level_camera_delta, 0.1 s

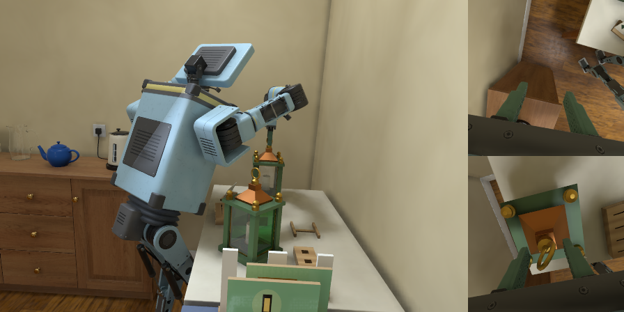R 196 330 1697, 0 100 1, -4 1 -100, 50. L -167 231 1981, 0 100 0, 0 0 -100, 55. Base. Camera 622, 1 24 97, 100 -5 0

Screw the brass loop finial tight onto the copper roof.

R500501500499443499500 L500500500 B500500500
